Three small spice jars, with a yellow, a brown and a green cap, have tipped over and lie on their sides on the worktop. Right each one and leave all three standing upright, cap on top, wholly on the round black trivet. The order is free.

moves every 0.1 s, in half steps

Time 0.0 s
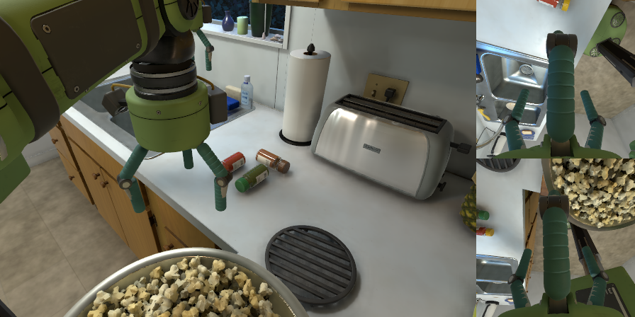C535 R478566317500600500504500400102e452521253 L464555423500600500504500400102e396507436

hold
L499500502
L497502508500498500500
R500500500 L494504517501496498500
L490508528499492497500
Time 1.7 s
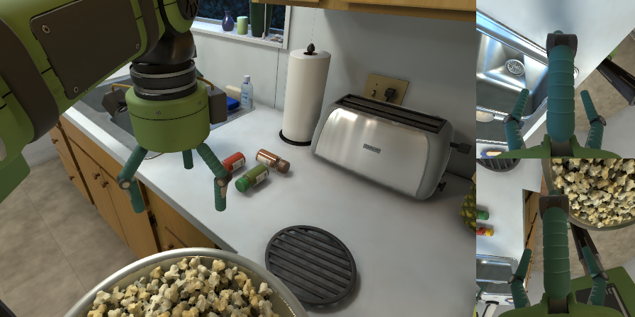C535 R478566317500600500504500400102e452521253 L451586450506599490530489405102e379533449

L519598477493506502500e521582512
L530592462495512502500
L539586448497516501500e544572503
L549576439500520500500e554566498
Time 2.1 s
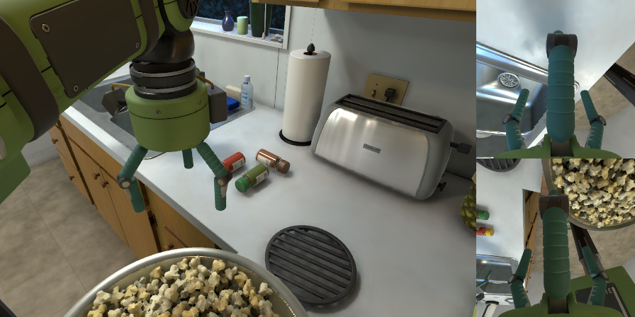C535 R478565318500600500504500400102e452521253 L457603443503599486522486404102e384548450

L555564432503524499500e562550492
L560550430507526498500e568536488
L560538430510528497500e567524485
L560528432512528496500e565516483
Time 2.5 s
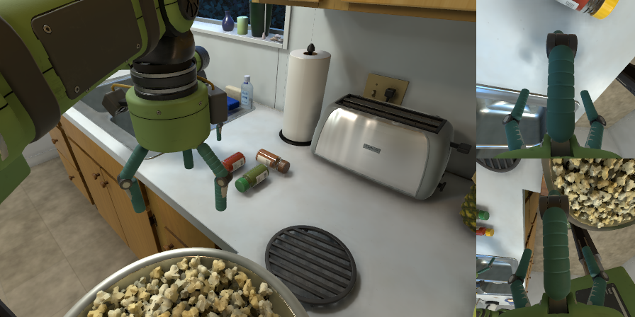C535 R478566317500600500504500400102e452521253 L468612430502599490506490401102e396556448

L556520437515528495500e569508479
L554510443517526495500e562498479
L549504449517524493500e556496479
L545498456517522493500e552490480
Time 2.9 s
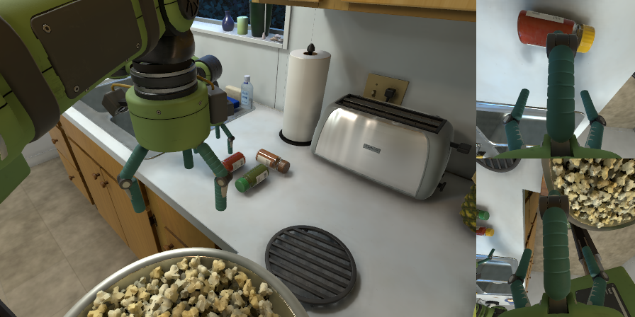C535 R478566317500600500504500400102e452521253 L478614420505600500489500401102e408557444

L538496464515520493500e545486482
L533492471515518495500e538484483
L526492480512514496500e528488486
L520494486510510497500e521494488
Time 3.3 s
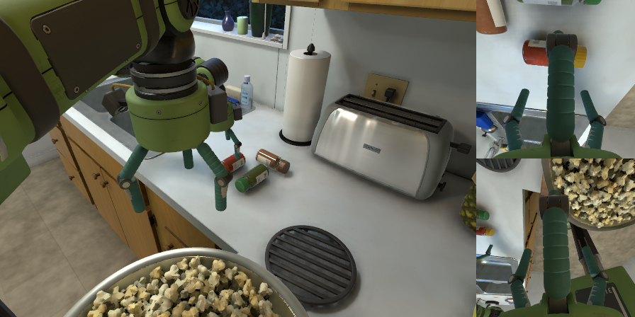C535 R478566317500600500504500400102e452521253 L484613415509599508478510403102e416554441

L512496491505506498500e513492494
L506498496e505494498
L501498496501502498500e503500499
L501498498e500500500
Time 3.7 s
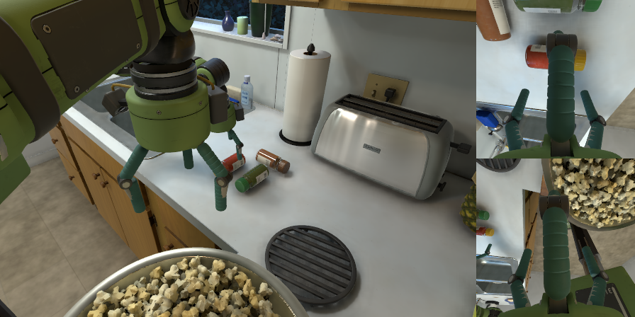C535 R478566317500600500504500400102e452521253 L485612414510599510476512404102e417553440

hold
hold
hold
L497516501502498501500
L495532502502496501500
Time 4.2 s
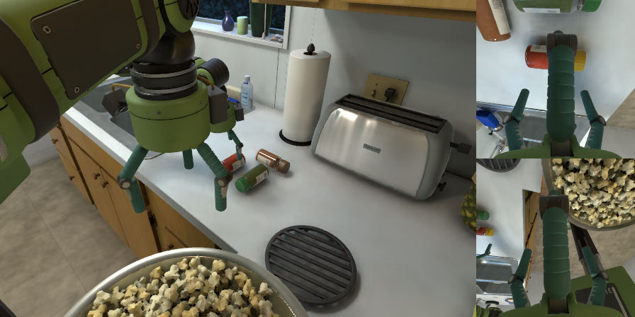C535 R478566317500600500504500400102e452521253 L485613414510599510476512404102e417554440

L493548502
L497550501
L500542500
L500532500
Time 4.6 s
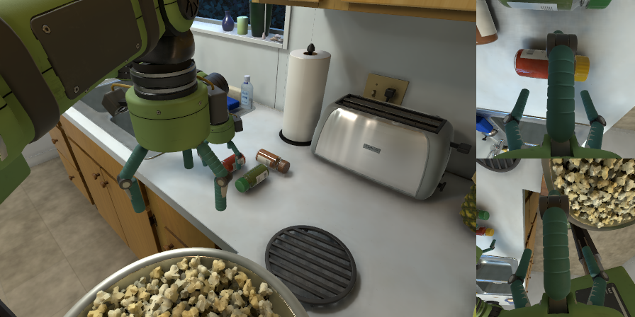C535 R478566318500600500504500400102e452521253 L484621414509599511478513403102e417557440

L500522500
L500514500500498500460
L500508500500498500460
L500506500500500500460
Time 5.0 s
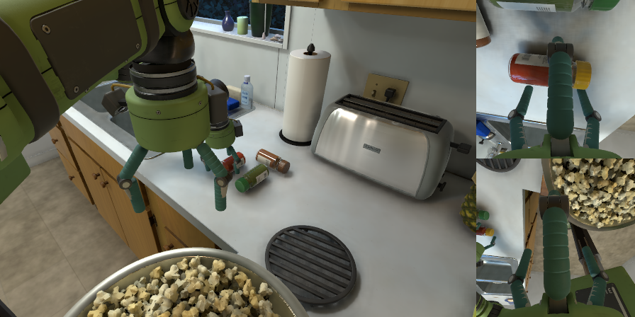C535 R478566317500600500504500400102e452521253 L484625414509599511478513403078e417558440

L500504500500500500469
hold
hold
L501486496498500499500
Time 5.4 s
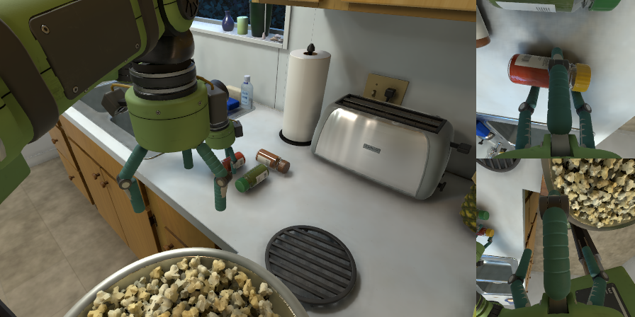C535 R478566317500600500504500400102e452521253 L484625414509599511478513403059e417558440

L505468491496498499500
L519446475490490492500
L532436456486482487500
L549432432478472479500
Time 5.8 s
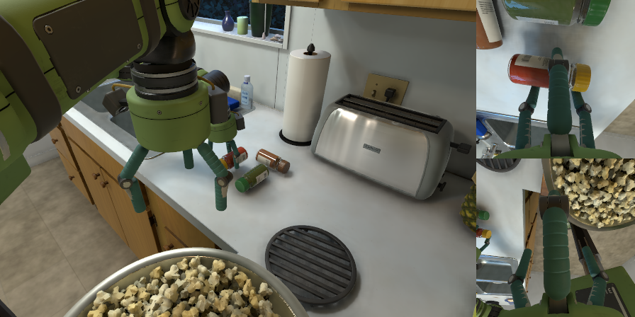C535 R478566318500600500504500400102e452521253 L487617410513599506484508402059e418556439

L558436419470466477500
L566444409464462477500
L566452407459462477500e525498483
L565462404457462477500
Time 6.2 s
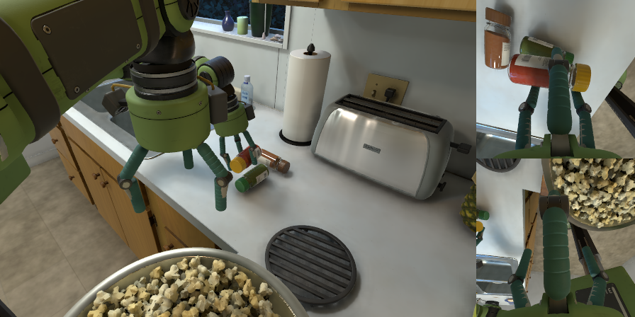C535 R478566317500600500504500400102e452521253 L498607394527596490507488401059e423556436

L566468402455462478500
L564476402453462482500
L563478403451464483500
L561480405448464486500
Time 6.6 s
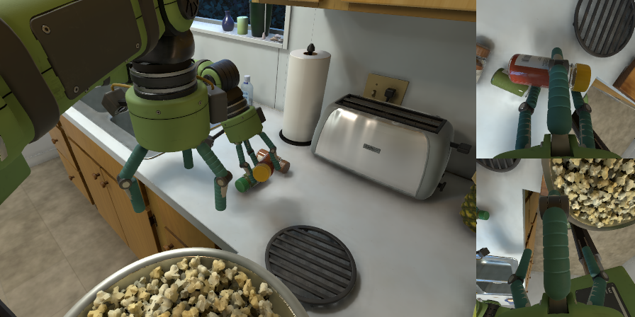C535 R478566317500600500504500400102e452521254 L510602376543586472527458413059e428558432

L559480404445466487500
L556480405444468489500
L556480407442470490500e522532467
L551480410441472492500
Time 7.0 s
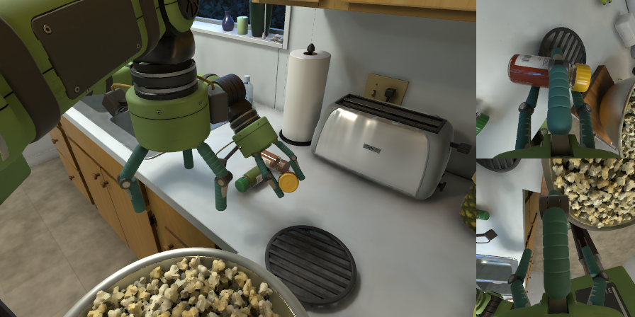C535 R478566318500600500504500400102e452521254 L521598359556569455539430440059e433565426

L548484411438474495500
L545492414436476497500
L542500415433478498500
L538510420432482500500
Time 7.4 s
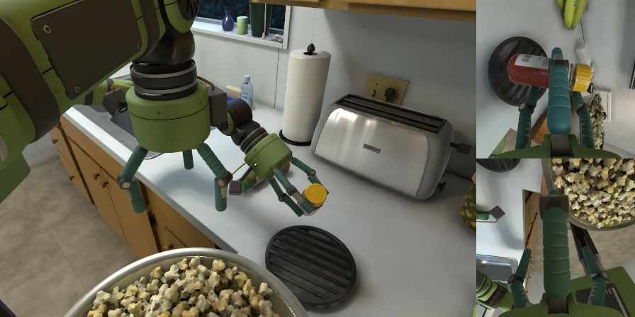C535 R478566317500600500504500400102e452521253 L530596342565547440544413479059e436574418

L533518423434486502500
L528526433440490502500
L521530446448492503500
L515530463460494501500
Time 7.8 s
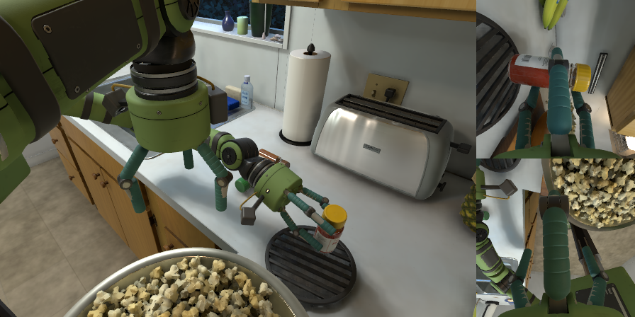C535 R478566317500600500504500400102e452521253 L535600329569523431546413517059e437585407

L509528475472496501500
L504518489485498501500
L501508496494500500500
hold
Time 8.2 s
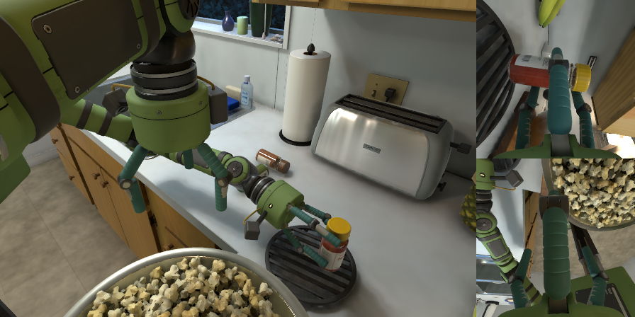C535 R478566317500600500504500400102e452521253 L537603326570514430546416530059e435592400

hold
hold
L498512499
L498524499
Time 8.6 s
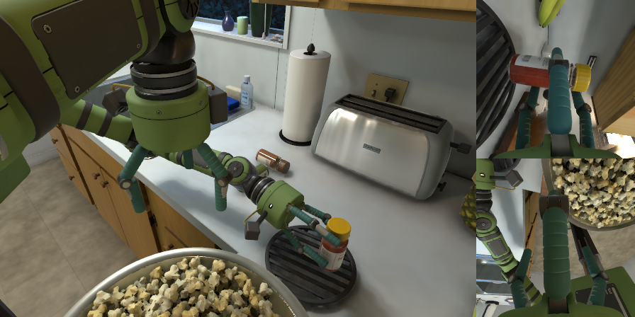C535 R478566317500600500504500400102e452521253 L537604326570514430546416529059e435593400

L498532499
L500526500
L500518500
L500512500
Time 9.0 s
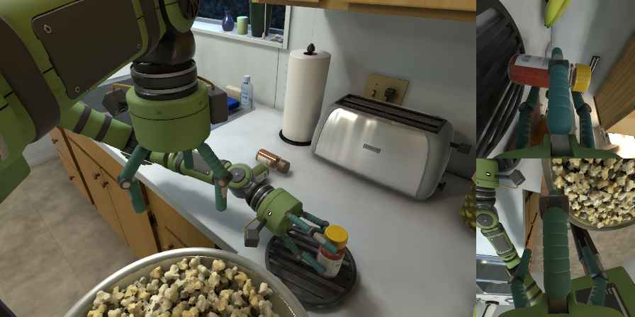C535 R478566317500600500504500400102e452521253 L536609326570514430546416529059e433597396

L500506500
L500504500500500500515
hold
hold
